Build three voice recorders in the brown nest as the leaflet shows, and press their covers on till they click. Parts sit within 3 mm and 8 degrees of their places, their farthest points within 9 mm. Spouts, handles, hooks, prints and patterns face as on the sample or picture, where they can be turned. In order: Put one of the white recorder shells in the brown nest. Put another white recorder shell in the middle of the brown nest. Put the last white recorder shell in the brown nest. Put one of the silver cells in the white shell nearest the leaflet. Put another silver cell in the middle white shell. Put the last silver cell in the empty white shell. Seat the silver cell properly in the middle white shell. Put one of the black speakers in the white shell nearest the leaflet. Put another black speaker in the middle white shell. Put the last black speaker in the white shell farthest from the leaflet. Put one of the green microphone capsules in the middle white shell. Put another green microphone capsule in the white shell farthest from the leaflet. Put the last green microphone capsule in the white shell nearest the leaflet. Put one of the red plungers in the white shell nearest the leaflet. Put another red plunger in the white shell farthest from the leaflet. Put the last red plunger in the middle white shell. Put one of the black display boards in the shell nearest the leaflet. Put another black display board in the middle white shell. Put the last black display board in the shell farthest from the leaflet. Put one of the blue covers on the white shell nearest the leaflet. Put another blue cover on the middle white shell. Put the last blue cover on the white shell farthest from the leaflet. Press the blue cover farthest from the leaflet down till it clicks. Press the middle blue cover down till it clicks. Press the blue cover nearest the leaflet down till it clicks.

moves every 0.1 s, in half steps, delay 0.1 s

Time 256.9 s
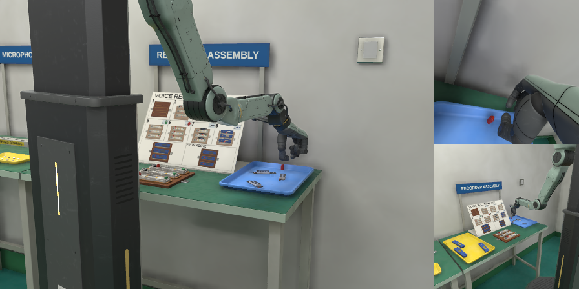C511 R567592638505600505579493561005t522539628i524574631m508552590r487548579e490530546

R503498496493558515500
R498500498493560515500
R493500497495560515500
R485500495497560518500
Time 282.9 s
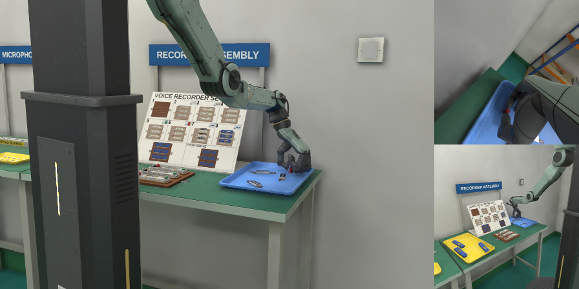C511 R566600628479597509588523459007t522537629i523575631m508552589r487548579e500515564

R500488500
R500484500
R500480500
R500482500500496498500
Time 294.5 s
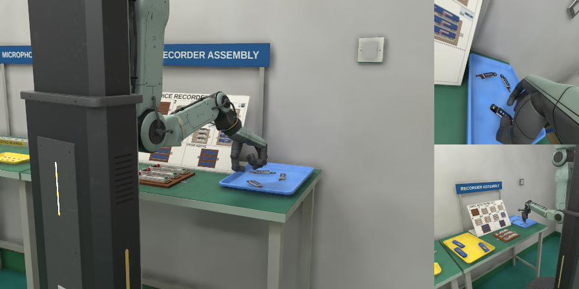C511 R527592589504600502591496542014t522533628i523580630m508553589r487549579e454542498

R510518500
R502508500
hold
hold
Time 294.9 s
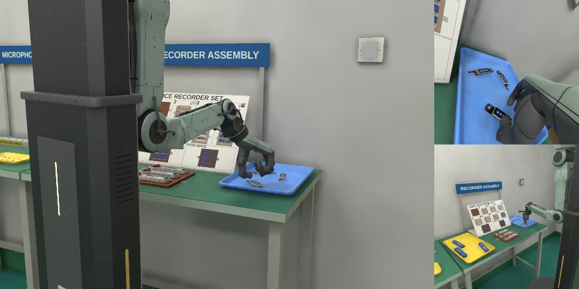C511 R531596588504600503592495539014t522533628i523580630m508553589r487549579e454542499

hold
hold
R500506500
R500514500498502500500
R500524500
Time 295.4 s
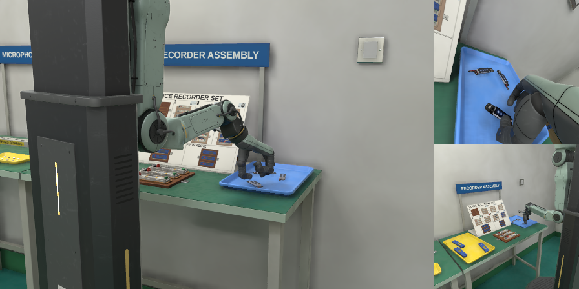C511 R531597588504600502592495539014t522533628i523580630m508553589r487549579e454542499

R500530502
R500524502
R500512500
R500504500
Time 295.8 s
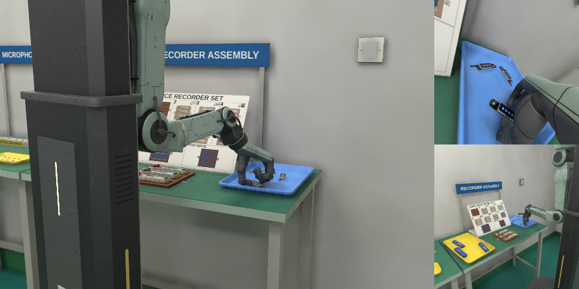C511 R531602588505600502592495539014t522533628i523580630m508553589r487549579e455542500

Rt500501500i500499500
Rt500504500i500495500
Rt500504501
Ri500495501
Rt500502501i500495501
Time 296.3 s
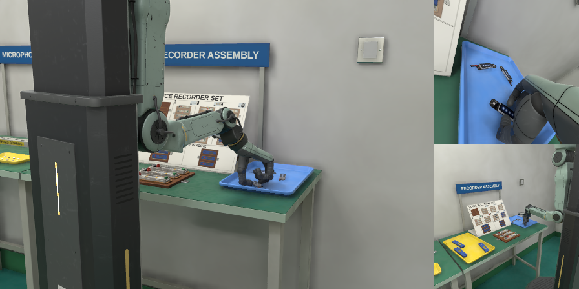C511 R531602588505600502592495539011t522535628i523578630m508553589r487549579e455542500

Ri500495500
Rt500502500i501495500
Rt500499499i500499499
Rt501501498i501497498m500500497r500500497
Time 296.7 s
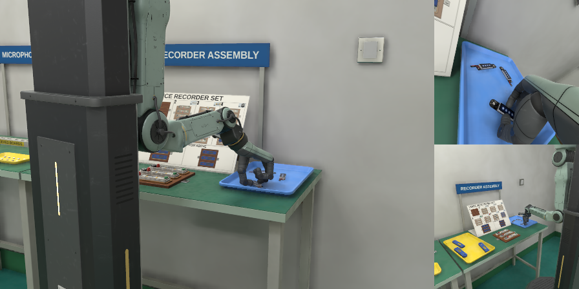C511 R531602589505600502592495539006t522537629i524572631m508553589r487549579e455542500

Rm500500496
Rt501503499r500500496
Ri500497499m500500496r500500497
Rm500500496r500500497
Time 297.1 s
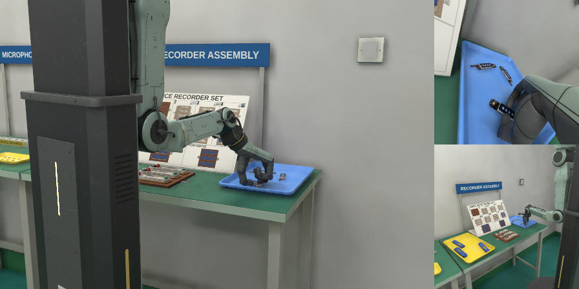C511 R531602588505600502592495539006t522537628i524572630m508553586r487549576e455542500

Rt500502500m500500496r500500497
Rm500500496r500500497
Rm500500496r500501497
R500496500
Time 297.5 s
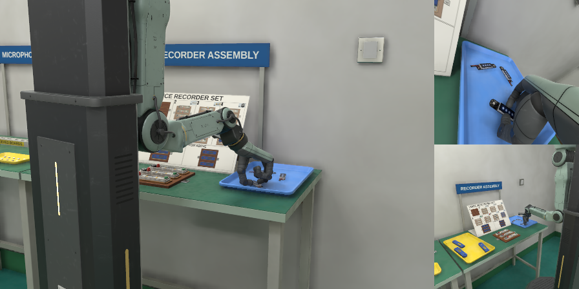C511 R531602588505600502592495539006t522537628i524572630m508553581r487549573e455542500

R498486500
R493464503500498498500t500504499i500496499m500501499r500501498
R480446508500494498500
R451446523500484500500
